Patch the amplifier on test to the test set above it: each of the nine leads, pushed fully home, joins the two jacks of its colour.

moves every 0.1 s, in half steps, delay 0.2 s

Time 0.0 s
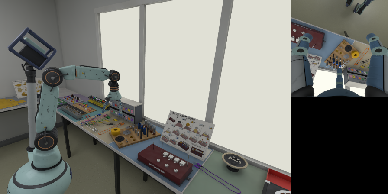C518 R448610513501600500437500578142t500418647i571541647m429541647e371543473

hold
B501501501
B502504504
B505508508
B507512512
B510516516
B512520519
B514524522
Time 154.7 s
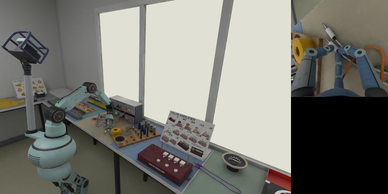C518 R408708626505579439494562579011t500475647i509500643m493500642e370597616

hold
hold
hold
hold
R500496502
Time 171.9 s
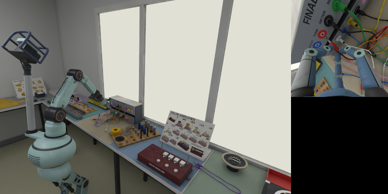C518 R399672689548575545456565438012t500476647i508502644m491500644e345565603

R506498508488496502500
R508498508488494504500
R508496508490492504500
R508496510492492504500
R508498510494494506500
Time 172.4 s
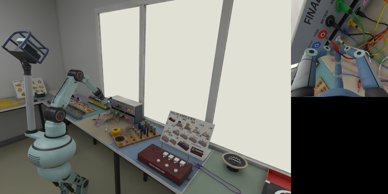C518 R400672690544580540457558431012t500476647i508502644m491500644e347566604

R510498512
R512498512
R508500510
R506500508
hold
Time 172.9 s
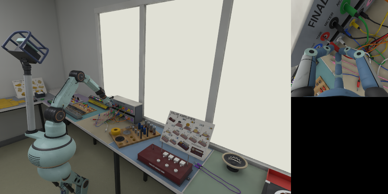C518 R403671693541583539458555428011t500475647i506504644m491502645e348568605

R504500504
R504500504t500501500
Ri491495495m510495494
hold
R500500500
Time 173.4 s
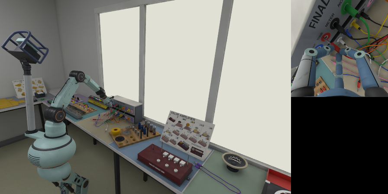C518 R403671693541583539458555428012t500476646i506506645m491504645e349568606

R496500496
R492500492
R488500486t500499500
R488500488i491499496m510499495
R492500490
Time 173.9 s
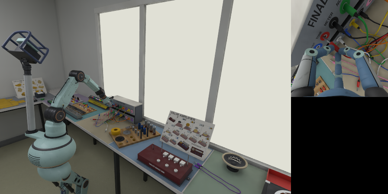C518 R401671692541582539458555428010t500476647i506502644m491500644e348567604

R496500496
hold
hold
R500500498
hold
hold
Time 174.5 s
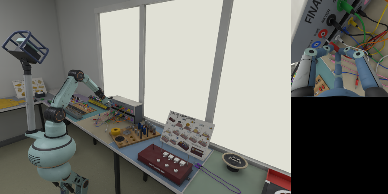C518 R400671690541582539458555428011t500475647i505503644m491500644e347566604

hold
R502502502498500502500
R502502504496500502500
R504502506494502504500
R506504506492502506500
R508504506494502506500
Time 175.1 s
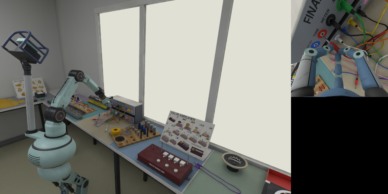C518 R401672691539585536456551427011t500475647i505503644m491500644e348567605

R508504508496502504500
R506500510496500502500
R506500510498500502500
R506500508
R506500506
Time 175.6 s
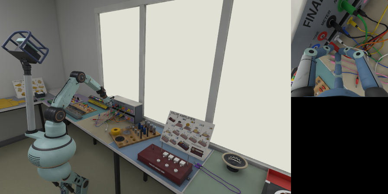C518 R403673693537587532453547425011t500475647i505503644m491500644e349570607

hold
Rt500501500
Rt500502500
hold
R500500500502500498500t500503499
R498498500506502494500t500503499
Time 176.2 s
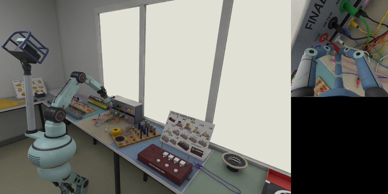C518 R403673694537587532453547425010t500475647i505503644m491501645e350571607

R498496500510506488500
R498494500512506488500t500498501
R496496500512504492500
R498498498510502494500
R500498500506502496500
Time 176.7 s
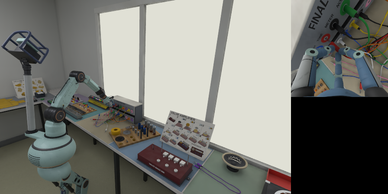C518 R403672694545581538455557432010t500476647i506503644m491501645e348569606

R506496508
R512496514
R516496518
R520498522
R522500524
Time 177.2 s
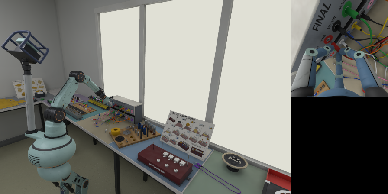C518 R405670696547579540455560433013t500476647i506507645m491505645e348569607

R522500524
R524500528
R526500530
R520502522
R510504512
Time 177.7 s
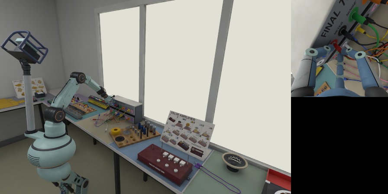C518 R408669700546580539455559433017t500476647i507511646m490509646e350572609

R500510500
R492514490
R490512488
R494508492i490499496m509498496
Ri491503497m508502497
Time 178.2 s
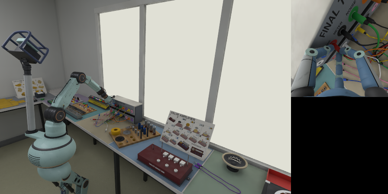C518 R407671698547579540455560433010t500476647i507501644m492500644e349571608

R498502498i491505497
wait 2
Rt500504500i513510502m489511503
R498502498i515512502m487512503
R498500496i517512502m485513503
R498492496i507504501m494504501
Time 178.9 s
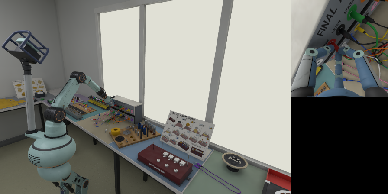C518 R406671698547579540456560434014t500477647i510505645m489505645e349571608

R494480492i500499501m501499500
R486470488i496497501
R474472486500498498500i497498500
R462478486502496496500
R448496490504492494500m501499500
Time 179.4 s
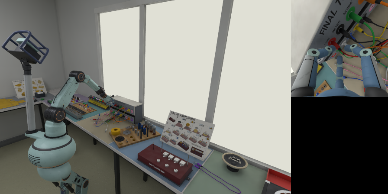C518 R404666696547579540456560434026t500479647i519511647m482511647e346567605

R440514495504490492500
R438526499506488494500
R442534503508486498500
R452544504508486502500
R462554506508488506500
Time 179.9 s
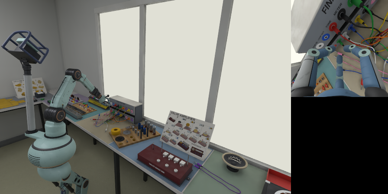C518 R388669694547574549466566433024t500479647i518510647m483510647e341564603

R472562512506490510500
R478568514504490512500
R484564514504492512500
R486556512504492512500
R490538510502494510500
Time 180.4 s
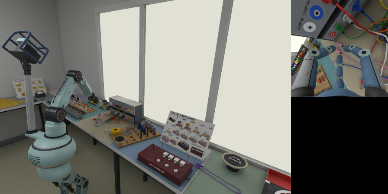C518 R380686697536574556467567433024t500480647i518510647m483510647e343571611

R492524506
R496510502500498502500
R498504502
R502500502500500502500
hold
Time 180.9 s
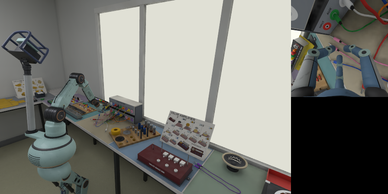C518 R378692699530576558466565432024t500480647i518510647m483510647e344575614

R500500500
hold
hold
hold
R506506508
R510516520
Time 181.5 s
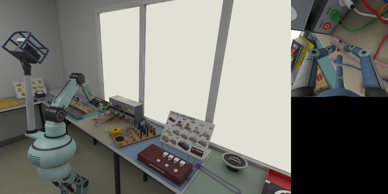C518 R378692699530576558465565432024t500480647i518510647m483510647e344575614

R516528532500502500500
R522536540502504500500
R520538538
R514536530
R508532518
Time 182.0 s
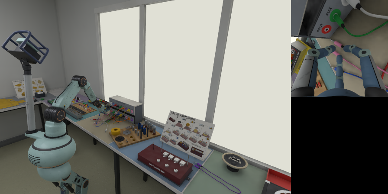C518 R383701708531576558464565433024t500480647i518510647m483510647e347584620

R504526510
R500522504
R498520502
R500512502
R500512500i500501501
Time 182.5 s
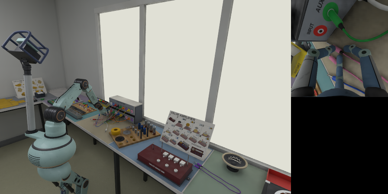C518 R384707710531575558464566434022t500480647i517508646m484508646e348591623

Ri500502501m498503501
Ri500504501
Ri501505502m498505502
Ri501506502m498506502
Rt500496500i489496500m511497500
Ri479491490m521491490
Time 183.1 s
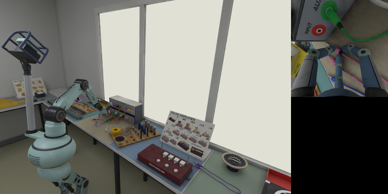C518 R384707710531575558464566434021t500480647i517507646m484507646e348591623

Rm519491490
Ri487497493m511496493
Ri488500495m510499496
Rm511499496
hold
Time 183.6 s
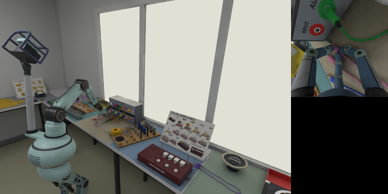C518 R384708710531575558464566434012t500476647i509501644m491501643e348592624

hold
hold
hold
hold
hold
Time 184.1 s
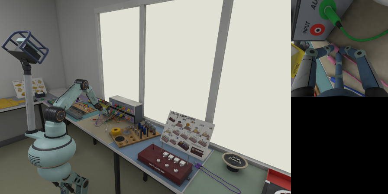C518 R384708710531575558464566434012t500476647i509502644m491502644e348592624

R500498500
R500492498
R496484490
R490476476
R482468460498502498500
R477464444496502500500
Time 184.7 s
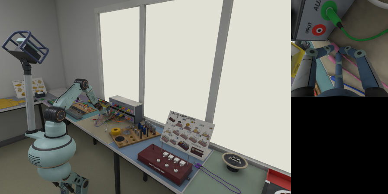C518 R383704707531575558464566434012t500476647i509502644m491502645e348588622

R479458428492502502500
R485452416490502502500
R491448408488502504500
R497446404484502506500
R507450400484504508500
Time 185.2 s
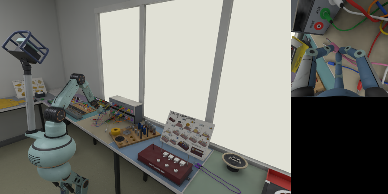C518 R378693688531579553463561430012t500476647i509502644m491502645e344570610

R515458400488506510500
R531470400490510510500
R547478400490514510500
R557486401492518510500
R563492405496520510500
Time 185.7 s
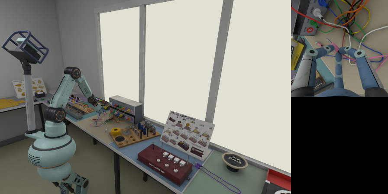C518 R383682664528586543454551427012t500476647i509502644m491502645e344556591

R567502415498520510500
R571510427502518508500
R581522443506518506500e546514492
R588534455508518506500
R606540483510516504500
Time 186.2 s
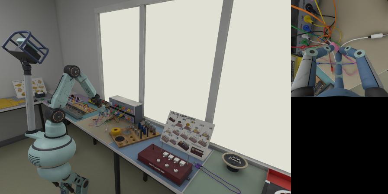C518 R400682642526589537438545435012t500476647i509502644m491502645e350556582

R600560507510508502500
R576540531514502496500
R558534549516496494500
R549528562516494492500
R541524560516494490500
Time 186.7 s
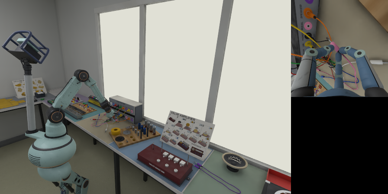C518 R423692642528585545433551446012t500476647i509503644m491502645e369567589

R530520550514494490500
R522514540512494490500
R514510528510496490500
R508506518506498494500
R504504510504498496500
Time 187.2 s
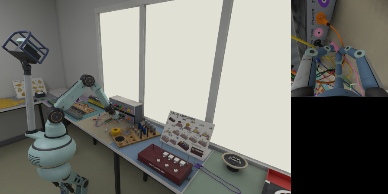C518 R433698656532576557441563450012t500476647i509503644m491502645e375576595

hold
R500500502
hold
hold
hold
